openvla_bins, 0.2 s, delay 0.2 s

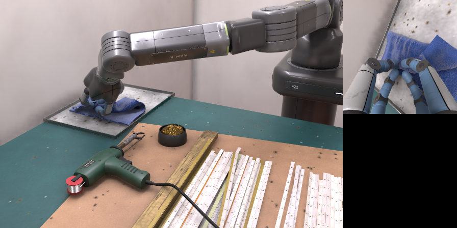R -205 -32 1125, -34 43 84, 44 86 -26, 19, tips 0 -17 146, 15 -1 148, -1 18 145, -14 1 147. Camera 472, -1 -91 -41

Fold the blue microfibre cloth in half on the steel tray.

128 123 125 127 128 128 86 128 127 128 125 128 128 128 126 128 128 128 128
